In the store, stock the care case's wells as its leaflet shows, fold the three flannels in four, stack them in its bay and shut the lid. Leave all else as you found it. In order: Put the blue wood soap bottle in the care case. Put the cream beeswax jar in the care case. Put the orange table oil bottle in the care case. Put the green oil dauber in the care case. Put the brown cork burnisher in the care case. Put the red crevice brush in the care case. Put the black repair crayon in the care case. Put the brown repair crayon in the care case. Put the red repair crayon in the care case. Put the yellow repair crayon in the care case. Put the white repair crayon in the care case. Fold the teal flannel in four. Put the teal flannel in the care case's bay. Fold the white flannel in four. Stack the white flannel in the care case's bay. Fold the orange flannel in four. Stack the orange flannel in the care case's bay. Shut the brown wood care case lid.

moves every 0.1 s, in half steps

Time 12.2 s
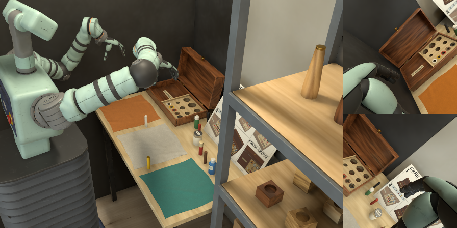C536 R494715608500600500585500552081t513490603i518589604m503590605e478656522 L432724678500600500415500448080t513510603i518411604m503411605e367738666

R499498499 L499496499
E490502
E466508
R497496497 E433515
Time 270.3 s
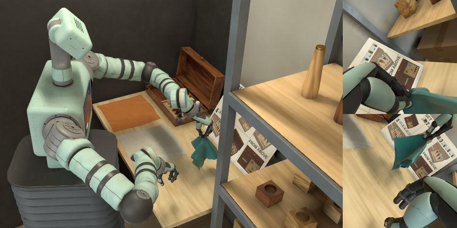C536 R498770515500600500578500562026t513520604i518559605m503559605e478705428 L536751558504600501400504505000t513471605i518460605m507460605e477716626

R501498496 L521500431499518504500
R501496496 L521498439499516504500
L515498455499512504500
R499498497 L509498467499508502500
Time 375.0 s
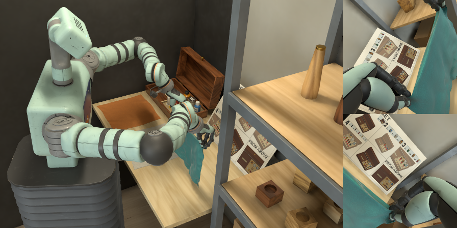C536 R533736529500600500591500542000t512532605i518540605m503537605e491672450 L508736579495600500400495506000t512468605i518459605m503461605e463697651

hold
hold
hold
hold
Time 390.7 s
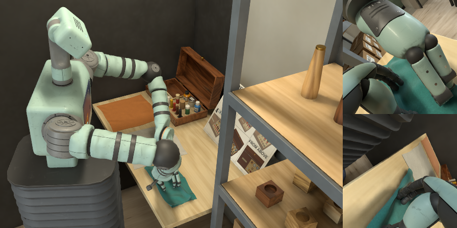C536 R491801541523597508455504589048t513509604i517570606m504569605e496699474 L503802547501600500455500589048t513492604i518431605m503430605e478714624

R498502499t500505500 Li500505500
Rt500505500i500495500m500495500 L497504501t500495500i500505500m500505500
Rt500504500m500495500 Lt500495500i500505500m500505500
Rt500504500i501495500m500495500 L497502501i500505500m500505500
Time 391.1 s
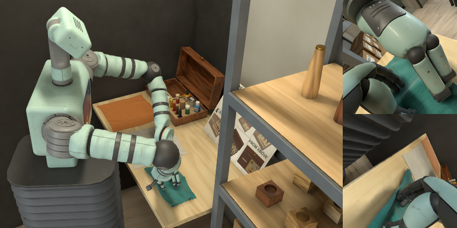C536 R491802541523597508455503589038t513514604i517566606m504563605e496700474 L503802547501600500455500589040t513489604i517436605m503436605e478714624

R503502499t500504500i501495500m500495500 Lt500495500i500505500m500505500
Rt500504500i501494500m500495500 Lt500495500i500505500m500504500
Rt500504500m500495500 Li500505500m500504500
Rt500504500i500494500m500495500 L498502499t500495500i500505500m500504500
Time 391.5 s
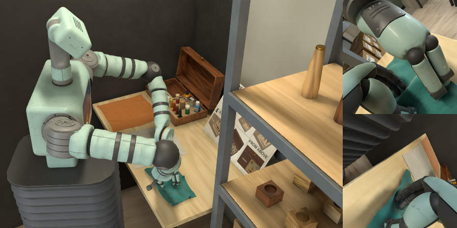C536 R491802541523597508455503589029t513518604i518563606m504557605e496700474 L503802547500600500455500589032t513486605i517441605m503441605e478714624

Rt500504500i500494500m500495500 Lt500495500i500505500m500504500
Rt500504500i500494500m500495500 Lt500495500i500505500m500504500
Rt500504500i500493500m500495500 Lt500495500i500505500m500504500
R501504498t500504500i500493500m500495500 Lt500494500i500505500m500504500
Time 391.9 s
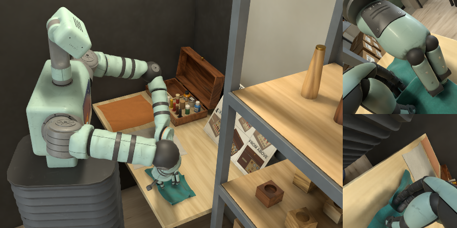C536 R491802541523597508455503589019t513523605i517557606m504551605e496700474 L503802547500600500455500589024t513482605i517445605m503446605e478714624

Rt500504500i500493500m500495500 Lt500494500i500505500m500504500
Rt500504500i500493499m500495500 Lt500494500i500506500m500504500
R501502496t500505500i501492499m500495500 L498502499t500494500i500506500m500504501
Rt500505500i501493500m500495500 Lt500494500i500506500m500505501
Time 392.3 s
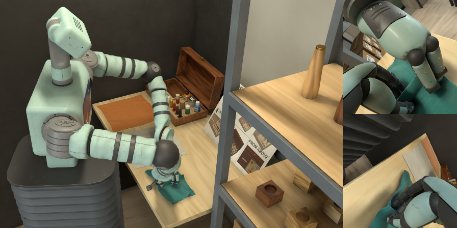C536 R491802541523597508455503589008t513527605i518549605m504546605e496700474 L503802547500600500455500589013t513476605i517450606m503450606e478714624

R501502498t500505500m500495500 Lt500493500i500507500m500505500
Rt500506500i500494500m500494500 Lt500493499i500507499m500506499
Rt500507499i500499499m500494499 L497502501t500492499i500509498m500506499
Ri500499499m500494499 Lt500496499i500504499m500506500
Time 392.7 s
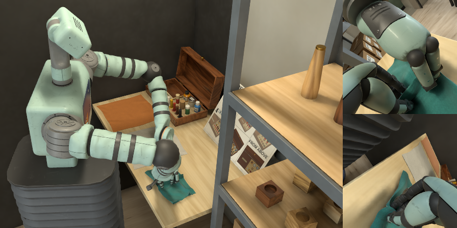C536 R491802541523597508455504589004t513528606i518547606m503543607e496700475 L503802547500600500455500589008t513475606i518453607m503455606e478714624

Rt501514495i499489496m500494496 Lm500506499
Rt502524491i498482494m501491495 Lt500494499i500505499m500502499
Rt503530486i498478491m501489493 Lt501482495i499512496m501504497
Lt502473490i498518492m501507495
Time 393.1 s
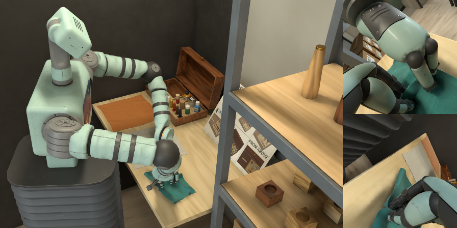C536 R492802541523597508455504589000t513529605i520542605m505543607e497700475 L503802547500600500455500589007t514475606i518455606m504456606e478714624

Rt503531486m500486493 Lt502467485i497523489m501510494
Rt503531485i497482491m498487493
Lt502471487i497519491
L499502502
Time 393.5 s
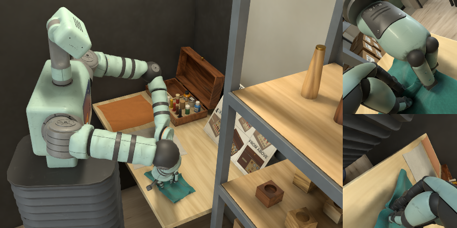C536 R491802541523597508455504589000t511529605i517541605m504543607e496700475 L503802547500600500455500589000t514471605i518458605m505459604e478714624

R501504498
L498504499i497519490m499508496
hold
R501502498 L499504502
hold
R501504498
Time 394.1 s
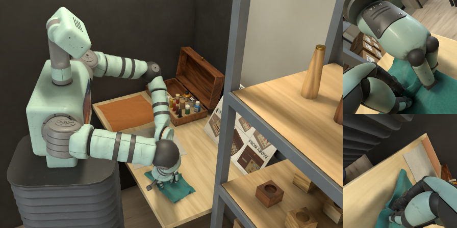C536 R491802541523597508455504589000t511529605i517541605m504543607e496700475 L503802547500600500455500589000t514470605i518458606m504459605e478714624

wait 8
R501502498
hold
R501504498
hold
hold
R501496498 L500496500
R501488498 L498486499
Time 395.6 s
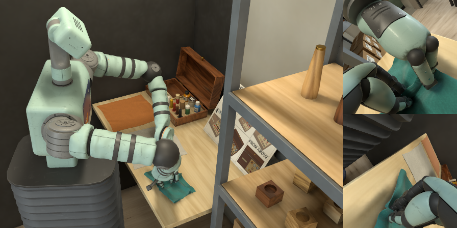C536 R491801541523597507455504589000t511529605i517541605m504543607e497699475 L503802547500600500455500589000t514470605i518457606m504459605e479714624

R500478500 L498476499
R498468499 L497468501
R496464499 L496464501
R496468499 L496466499
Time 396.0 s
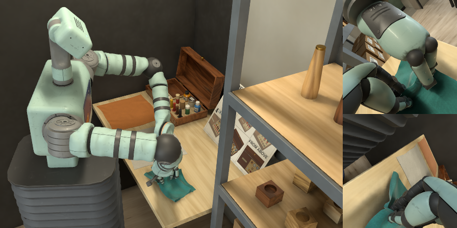C536 R491795541524597508455504589000t511529605i517541605m504543607e497694474 L503795547501600500455500589000t514470605i518457606m504459605e479710626

R498474499 L498474499
R500482500 L498482499
L500490500
hold
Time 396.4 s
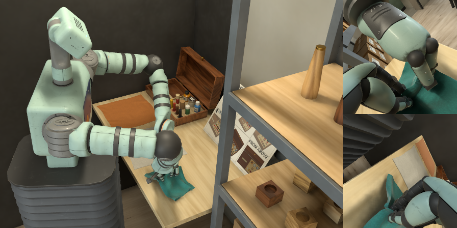C536 R492792541523597507455504589000t511529605i517541605m504543607e497690474 L503792547500600500455500589000t514470605i518457606m504459605e480706627

hold
hold
R498488493 L499488496
R501478490 L502480488
R505472487 L506472483
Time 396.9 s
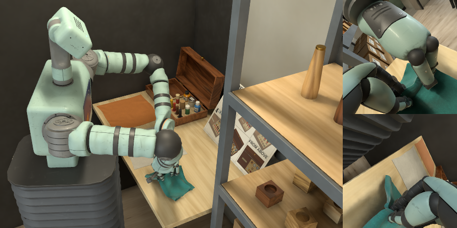C536 R492790540523597508455504589000t511529605i517541605m504543607e497688473 L503790546500600500455500589000t514470605i518457606m504459605e480705626

R505468485 L506466481499500502500
R506464483502500501500 L507464479
R506462483 L509462480
R508460484 L509462480
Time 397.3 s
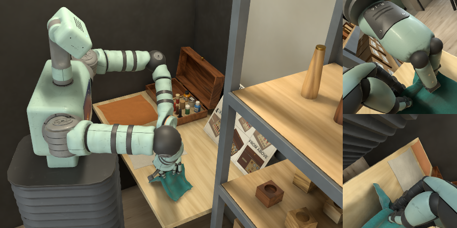C536 R494783537523597508455503589000t511529605i517541605m504543607e497681469 L506783542499600500455500589000t513470605i518457606m504459605e483699623

R506462481 L508462477
R506462481 L508462477
R506464481 L509462480
R508468482 L508464482
